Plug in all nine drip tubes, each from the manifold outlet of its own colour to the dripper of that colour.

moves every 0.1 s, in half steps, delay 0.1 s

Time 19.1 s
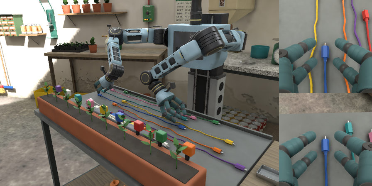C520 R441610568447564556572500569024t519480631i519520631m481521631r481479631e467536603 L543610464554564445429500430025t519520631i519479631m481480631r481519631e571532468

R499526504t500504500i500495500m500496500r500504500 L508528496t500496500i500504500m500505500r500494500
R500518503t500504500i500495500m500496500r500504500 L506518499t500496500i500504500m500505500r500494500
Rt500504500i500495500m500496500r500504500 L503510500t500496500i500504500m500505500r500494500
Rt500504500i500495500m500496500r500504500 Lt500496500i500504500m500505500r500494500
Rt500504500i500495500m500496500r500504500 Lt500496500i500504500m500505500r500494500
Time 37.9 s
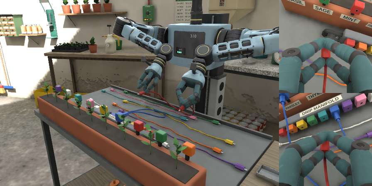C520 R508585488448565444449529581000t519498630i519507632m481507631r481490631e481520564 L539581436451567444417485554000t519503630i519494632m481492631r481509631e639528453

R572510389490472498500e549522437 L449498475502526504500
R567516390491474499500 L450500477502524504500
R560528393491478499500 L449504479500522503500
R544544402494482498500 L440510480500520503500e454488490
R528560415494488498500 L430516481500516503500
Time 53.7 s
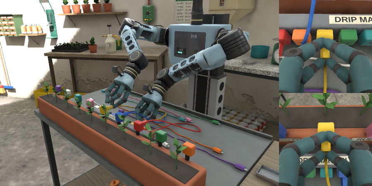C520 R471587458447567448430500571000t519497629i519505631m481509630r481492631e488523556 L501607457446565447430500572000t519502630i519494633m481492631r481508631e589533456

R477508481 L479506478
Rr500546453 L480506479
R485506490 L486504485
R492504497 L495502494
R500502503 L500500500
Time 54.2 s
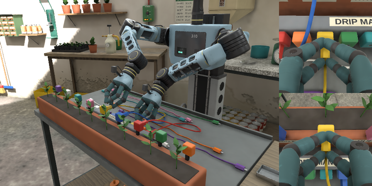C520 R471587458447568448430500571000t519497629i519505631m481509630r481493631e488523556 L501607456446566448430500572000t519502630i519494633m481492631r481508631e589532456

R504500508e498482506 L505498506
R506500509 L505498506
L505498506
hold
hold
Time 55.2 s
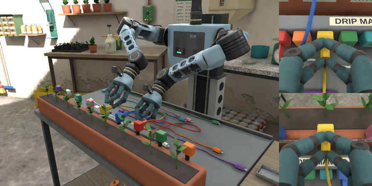C520 R471587458447567448430500572000t519493628i519505629m481509630r481491630e487520557 L501607457445565447430500572000t519507629i519495630m481491630r481509630e589532455

R516482516m500520501r500479501 L516484516t500520502i500479501m500480501r500521501
R527468528r500484501 L528468527m500484501r500516501
R532462535500502500500m500506501r500494501 L536454535500498500500m500494501r500506501
R534464536500504500500m500501500 L538442536500496500500m500499500
R529468535500506500500m500499500 L540424537500494500500m500501500
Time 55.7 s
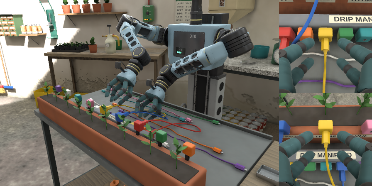C520 R476582463446567448431500572036t519474631i519526631m481527631r481473631e486516560 L506600462446565447430499571035t519526631i519475631m481473631r481527631e593529454

R523474540500512500500r500501500 L545410534500488500500m500501500r500499500e524450500
R502486560500522500500 L559416514500478500500e529452501
R481494584500534500500 L570432490498468499500
R459502601502542501500 L576460468500460497500
R445506610502546501500 L576480453500456497500
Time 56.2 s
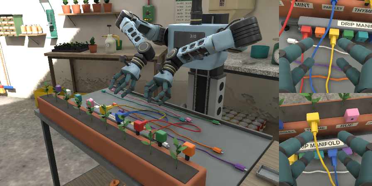C520 R476579474440566456441501581037t519474631i519526631m481527631r481473631e485512563 L517586463452565440421499562036t519526631i519474631m481473631r481527631e598521454

R437510615502548501500e479488541 L577494446498454499500
R434512615502550501500 L577500442498452499500
R433512617502552501500 L578502440498452499500
R433512617502552501500 L580502438500452500500
R433512617502550501500 L580502438500452500500e535502495
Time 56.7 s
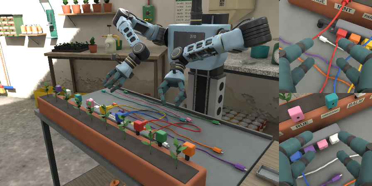C520 R462581500427566481475500597037t519474631i519527631m481527631r481474631e479509575 L534585450477565428405500531036t519526631i519474631m481473631r481526631e608522452

R433512617502550501500e470514550 L580502438498452499500e535504495
R433512617502550501500e468524553 L580502438498452499500e535506495
R433514617502552501500e469528554 L580504438498452499500e537510496
R433514617502550501500e469536559 L580504438498452499500
R434514615502550501500e472540558 L577504439498454499500
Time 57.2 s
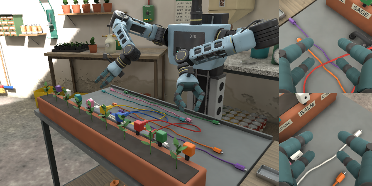C520 R448584524425566507510500600037t519474631i519527631m481527631r481474631e473513587 L551586437502565424400500497036t519526631i519474631m481473631r481526631e616523451

R437516607500550503500 L571508444498454499500
R443520596500550503500 L562512450498456499500
R452528576500550503500 L547520460498456499500
R464534555502548501500 L536530466498456499500
R474542533502548501500 L523540474500454500500
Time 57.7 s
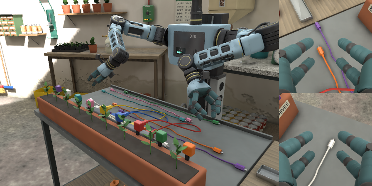C520 R437589544432565533544500590037t519474631i519527631m481527631r481474631e470519594 L564589426526564428406500466036t519526631i519474631m481473631r481526631e619526450

R481550516502548501500 L513548482500454500500
R489556505502548501500 L504554488500454500500
R493556500500548503500 L499556492500456500500
R497550498500542503500 L496550495500462500500
R498540496499532502500 L497540498500470500500
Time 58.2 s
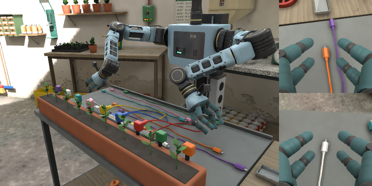C520 R435600546447564555572500570037t519474631i519527631m481527631r481474631e470529583 L565600423548564441422501437036t519526631i519474631m481473631r481526631e608532450

R500526497500520500500 L497524500499480502500
hold
hold
L502500501500500500500
hold
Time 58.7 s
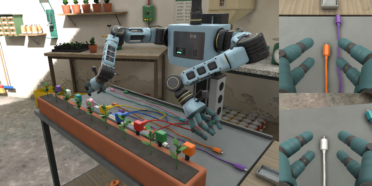C520 R435603545452564560578500563037t519474631i519527631m481527631r481474631e471532580 L565603423553564445428500431036t519526631i519474631m481474631r481526631e605535450

L502500501
hold
R500500503t500504500i500496500m500495500r500505500 L502500501t500495500i500506500m500505500r500495500
R495512507 L505510496500502500500
R490526510499498502500t500505500i500496500m500495500r500505500 L510524490t500495500r500495500
R486538512t500504500i500496500m500495500r500505500 L513538485500504500500t500495500i500506500m500505500r500495500
R485544514t500504500i500496500m500495500r500505500 L513544485t500495500i500505500r500495500
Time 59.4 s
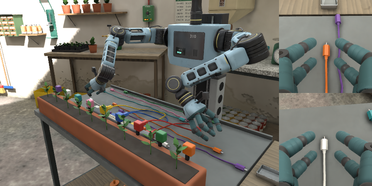C520 R433606546451564559577500564028t519478631i519523631m481522631r481479631e471534580 L565606422553564445427500431025t519521631i519480631m481478631r481521631e605536450

R489542512498498499500t500504500i500496500m500495500r500505500 L511542488t500495500i500506500m500504500r500495500
R494538508t500504500i500496500m500495500r500505500 L509536494500502500500t500495500i500506500m500505500r500495500
R497528505t500504500i500496500m500496500r500505500 L505526496499502502500t500495500i500506500r500495500
R498518503t500504500i500496500m500496500r500505500 L503518500t500495500i500506500m500504500r500495500
R500510503t500504500i500496500m500496500r500505500 L502510501t500495500i500506500m500504500r500495500
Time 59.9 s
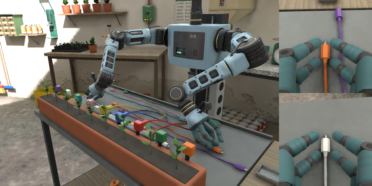C520 R431614548451565559577500564016t519484631i519517631m481515631r481486631e471538579 L567614420552564444426500433009t519513631i519488631m481484631r481514631e605539450

Rt500504500i500496500m500496500r500505500 Lt500495500i500506500m500504500r500495500
R502500501t500504500i500496500m500496500r500505500 Lt500495500i500505500m500504500r500495500
Rt500504500i500496500m500495500r500506499 Lt500495500m500504500r500495500
Rt500504500i500496500m500495500r500506499 Lm500505500r500495500
Rt500504500i500496500m500501500r500501499 Lt500496498i500508497m500505498r500494497
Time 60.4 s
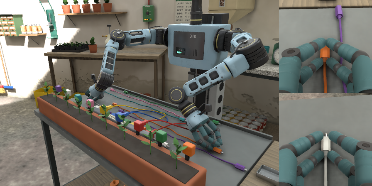C520 R431615548451565558577500564004t519491631i519511631m481510631r481490632e471538579 L567615420551564443426500433000t519507632i519493632m481489631r481509632e604540450

Rt500504500i500496500m500501499 Lt500484491i500526485m500524487r500476486
Rt500504500i500496500r500501499 Lt500472481i500541466m500539470r500460468
Rt500505500i500496500 Lt500465471i500548448m500547453r500453451
Rt500505500i500495500 Lt500466472r500453451
Ri500494499m500501500 Lt500467473
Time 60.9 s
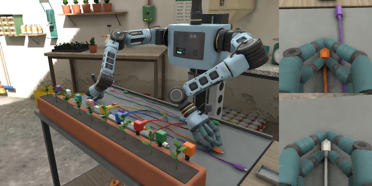C520 R431615548451565558577500564000t519495632i519508632m481511631r481490631e471538579 L567615420551564443426500433000t519504629i519495632m481491631r481507631e604540450

Rt500504499i500493499
Rt500503498i500493497m500497499r500504499
Rt500504497i500492496m500495498r500506498
hold
Rt500513494i500483491m500486494r500514493
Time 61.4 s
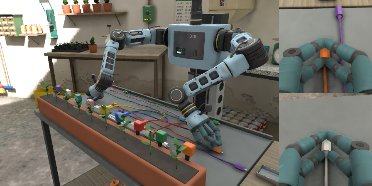C520 R431615548451565558577500564000t519495632i519507632m481511630r481491631e471538579 L567615420551564443426500433000t519503629i519495632m481491631r481507631e604540450

Rt500526484i500465475m500467479r500533478
Rt500536471i500454453m500455459r500544457
Rt500536469i500452449m500454456r500546454
R500498503t500535470m500455456
hold
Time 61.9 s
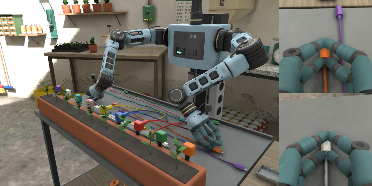C520 R431615548451565558577500564000t519498630i519507632m481509630r481493630e471538579 L567615420551564443426500433000t519503629i519495632m481491631r481507631e605540450

Rt500534471
R502498501
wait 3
R514496488 L509498494
R527496472 L518496485
R542494454 L524494476
R550496442 L531494470500498500500
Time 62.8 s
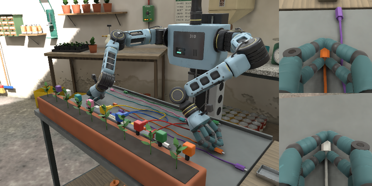C520 R433614545451565558577500564000t519498630i519507632m481509630r481493630e471538578 L568614418551564443426500433000t519503629i519495632m481491631r481507631e605539450

R559496434 L536496466
R564498425 L541498463
R566498419 L544498458498498499500
R567498418 L546498454498496499500
R565498421 L545498456e523494499
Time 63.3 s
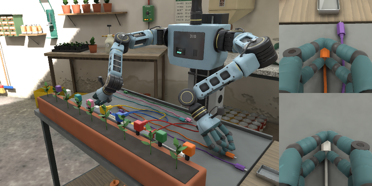C520 R447614528451564559577500564000t519498630i519507632m481509630r481493630e480542563 L577614409553564444427500431000t519503629i519495632m481491631r481507631e613539449

R560500427 L538500463500498500500
R552500439 L531500473500498500500
R543500452499500502500 L522500479
R528500471 L515500489
R515500486
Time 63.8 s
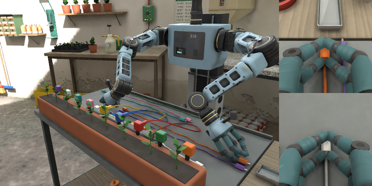C520 R457614515451564559577500564000t519498630i519507632m481509630r481493630e490546552 L583615402553564445428500430000t519503629i519495632m481491631r481507631e616538449

R506500499
hold
hold
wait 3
R499498504
hold
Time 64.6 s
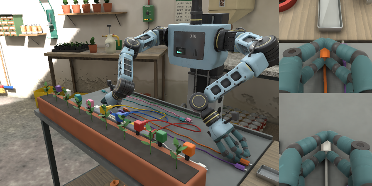C520 R458614514451564559577501564000t519498630i519507632m481509630r481493630e491546552 L584615402554564445428500430000t519503629i519495632m481491631r481507631e617538449

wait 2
Lt500471478i500544456m500543460r500456458
Lt500489492i500524481m500525483r500475482
Lt500513500i500492497m500495498r500506498
Lt500522502i500479500m500483500r500519500
Lm500481501r500521500
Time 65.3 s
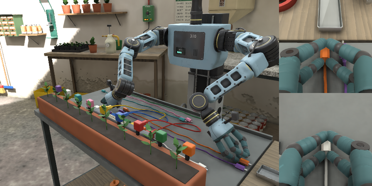C520 R458614514451564559577501564000t519498630i519507632m481509630r481493630e491546552 L584615402554564445428500430009t519515630i519489629m481486629r481512630e617538449

Lr500516501
Lt500504500m500494500r500506500
Li500497500m500499500
hold
hold
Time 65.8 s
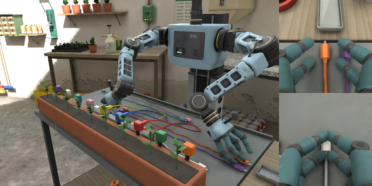C520 R458614514451564559577501564000t519498630i519507632m481509630r481493630e491546552 L584615402554564445428500430036t519526631i519474631m481473631r481527631e617538449

L498486503
L494464508
L487442508
L481424506
L460422501500502500500
L428428499500504500500
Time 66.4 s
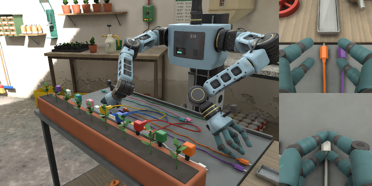C520 R458614514451564559577501564000t519498630i519507632m481509630r481493630e491546552 L582607403553564445428500431036t519526631i519474631m481473631r481527631e618535449

L395448497500506500500
L374468500498506499500
L366490499498506499500
L369504499498506499500
L390520497499508502500
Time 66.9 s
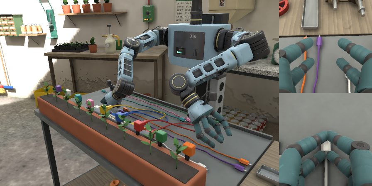C520 R457614514451564559577501564000t519498630i519507632m481509630r481493630e491546552 L559597402552564443426501433036t519526631i519474631m481473631r481527631e597534452

L422534492
L457536492
L482526495499504502500
hold
hold
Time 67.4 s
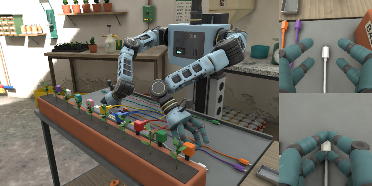C520 R457614514451564559577501564000t519498630i519507632m481509630r481493630e491546552 L545603400550564442424500435036t519526631i519474631m481473631r481527631e586540457

hold
hold
L506512499t500495500i500505500m500504500r500496500
L509526494500502500500
L513538492t500495500i500505500m500504500r500496500
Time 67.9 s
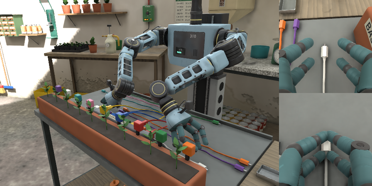C520 R457614514451564559577501564000t519498630i519507632m481509630r481493630e491546552 L546604400549564441423500436031t519524631i519476631m481475631r481525631e586541457

L513542492500504500500t500495500i500505500m500504500r500496500
L511542495t500495500i500505500m500504500r500496500
L508536496t500495500i500505500m500504500r500496500
L506526499t500495500i500505500m500504500r500496500
L502518501t500495500i500505500m500504500r500496500
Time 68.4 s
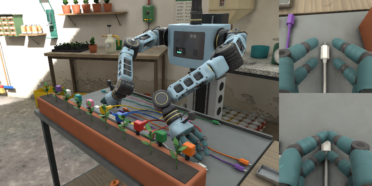C520 R457614514451564559577501564000t519498630i519507632m481509630r481493630e491546552 L548613398548564441422500437017t519516631i519483631m481481631r481519631e585545458

Lt500495500i500505500m500504501r500496501
Lt500495500i500505500m500504501r500496501
Lt500495500i500505500m500504500r500496500
Lt500495500i500505500m500506500r500494500
Lt500495500i500505500m500506500r500494500
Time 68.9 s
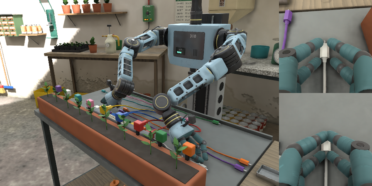C520 R457614514451564559577501564000t519498630i519507632m481509630r481493630e491546552 L548615398548564440422500437002t519508631i519490631m481486631r481515631e585546458

Li500505500m500505500r500494500
L503500502m500506500r500494500
Lm500506499r500493499
Lt500495498i500508497m500507497r500492497
Lt500482491i500526485m500524486r500474486
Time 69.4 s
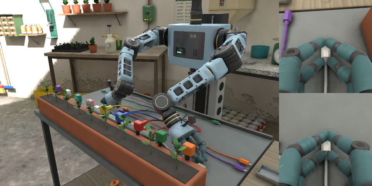C520 R457614514451564559577501564000t519498630i519507632m481509630r481493630e491546552 L547615398548564440422500437000t519506632i519493632m481491632r481510632e585546458

Lt500471480i500541466m500540468r500459467
Lt500464470i500547449m500547451r500452451
Li500547449r500452451
Lt500467472
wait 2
R511484512 L512488514
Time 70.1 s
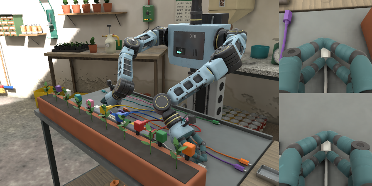C520 R457614514451564559577501564000t519498630i519507632m481509630r481493630e491546552 L548615398548564440422500437000t519502630i519494632m481493631r481509631e585546458

R524466522 L522476525
R534452531 L531462536
R539446535500498500500 L535458541
R542450541e474448523 L543460547500502500500e555456477
R544458545503496500500 L552464555502504501500
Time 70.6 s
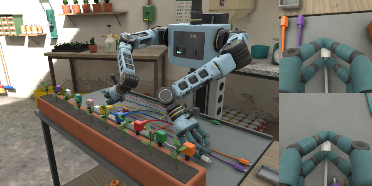C520 R464606519450564558576501565000t519498630i519507632m481509630r481493630e484538557 L553609404547564440422500438000t519502630i519494632m481493631r481509631e594539453

R553468554501492498500e480446525 L568468570500506503500
R561476562501490498500e482444529 L582470582500508503500
R567478571501488498500e488442524 L592472591500510503500
R571480574501488498500 L596472594502512501500
R568480574501488498500e492458521 L596474594502512501500
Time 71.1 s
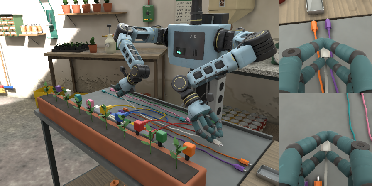C520 R476600531445564554570501571000t519498630i519507632m481509630r481493630e481526563 L569603420541565436417498444000t519502630i519494632m481493631r481509631e615532449

R567482571501488498500e504452512 L596474594502510501500
R566482573501488498500 L595474595500510503500
R568480574503486500500 L591472593500512503500
R566476573501482498500e505466511 L565468575500516503500
R557468564501476498500e514450508 L531460551500520503500
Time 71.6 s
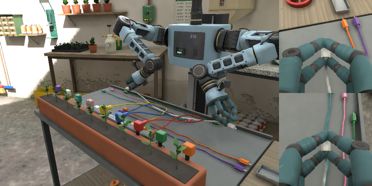C520 R489597544441564548563501577000t519498630i519507632m481509630r481493630e481519566 L586598437534566433413496451000t519502630i519494632m481493631r481509631e632531451

R520460534501466498500e516440516 L479454527501528506500
R480452498503460500500e508440530 L435448513501536508500
R444450468501454498500e497448547 L408446509500540510500
R426450456501454498500 L400446511500542510500
R423456456501454498500 L401452523500540510500
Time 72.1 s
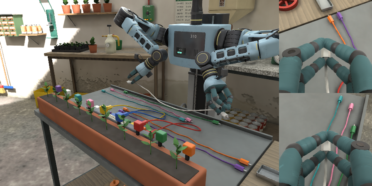C520 R486587545430565529538500593000t519498630i519507632m481509630r481493630e482506573 L576587442512568428404491475000t519502630i519494632m481493631r481509631e636528452

R425462460500454500500e480480567 L406460537500538510500
R435472467500460500500e478492563 L407474560500534510500e428468491
R441480476500464500500e482496558 L407486577500532510500e408470492
R447488482500470500500 L405496590501528508500e390474494
R450492485499472502500 L406502593501526508500e378482503
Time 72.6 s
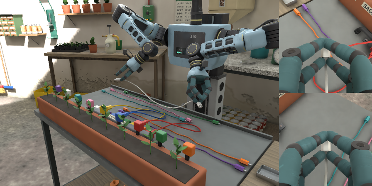C520 R472581537425566509511499599000t519498630i519507632m481509630r481493630e478503586 L556582453490569428401484499000t519502630i519494632m481493631r481509631e621522451

R453494487499472502500e479514551 L403504591503526507500
R453496487498472499500e473526559 L399506586501526508500
R452496488498472499500e471536565 L394504582501526508500
R451498490498472499500e473540567 L392506581500526507500
R451498490500472500500e476544566 L391506580501524506500
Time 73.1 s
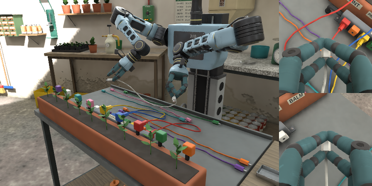C520 R462581534425566494491499600000t519498630i519507632m481509630r481493630e473508598 L534583471474568432403480517000t519502630i519494632m481493631r481509631e596520455

R451498490500472500500e479546566 L392506581503524507500
R450496487499472502500e483546566 L394506579501526508500
R450496487499472502500e487546564 L394506579501526508500
R452496488499472502500e491546562 L393506577501526508500
R452498488500472500500e493546559 L393504577501526508500
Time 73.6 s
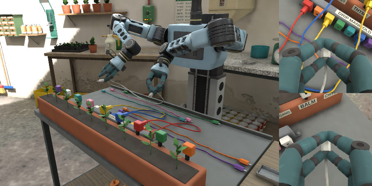C520 R451581531428566479471499596000t519498630i519507632m481509630r481493630e470517611 L511585488460567438409476533000t519502630i519494632m481493631r481509631e576522465

R452498488498472499500e498542555 L393504577501526508500
R452498488498472499500e502532546 L393504577501526508500
R455498488500474500500e503522541 L393506577501526508500
R456496486499474502500 L393506577501526508500
R459500486499476502500 L392510571501526508500
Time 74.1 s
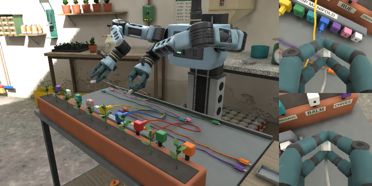C520 R441581529434567466453499588000t519498630i519507632m481509630r481493630e470523621 L488586505447566447417472548000t519502630i519494632m481493631r481509631e563526477

R458502483498476499500 L395520563501526508500
R453508477498472499500e500522514 L404538543501526508500
R446514469500470500500 L419558519501526508500
R448522466500472500500 L436576494501522508500
R455526464500476500500 L453586477500520507500
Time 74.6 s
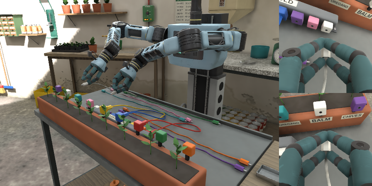C520 R430583523442567454437499578000t519498630i519507632m481509630r481493630e470527622 L468594514435563457428468562000t519502630i519494632m481493631r481509631e556533487

R467524467500482500500 L467580470501516506500
R477520474499486502500 L478566472501512506500
R489512485 L488542479500508503500
hold
hold
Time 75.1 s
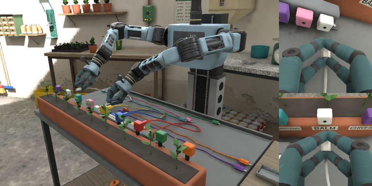C520 R425587518447567448430499571000t519498630i519507632m481509630r481493630e469528619 L462607509431562463434466567000t519502630i519494632m481493631r481509631e556541487

hold
L504500498
hold
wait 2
R505498496 L504498498
hold
